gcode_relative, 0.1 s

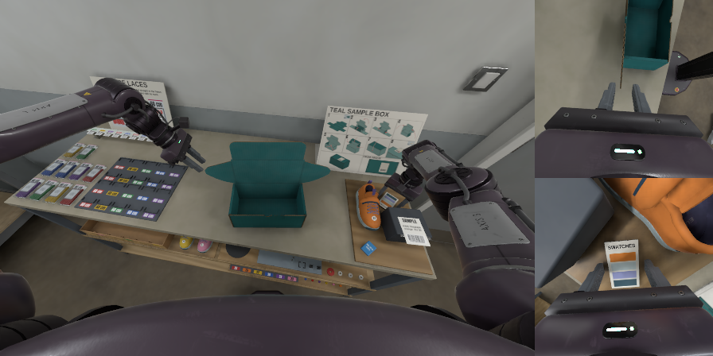R 531 -531 875, -7 8 -99, 75 67 0, 73. L 554 236 1084, 0 -49 -87, -100 0 0, 30. Base. Head 0 52. Camera 133 0 1550, 61 0 -79, 0 -100 0

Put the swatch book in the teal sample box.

G4 P0
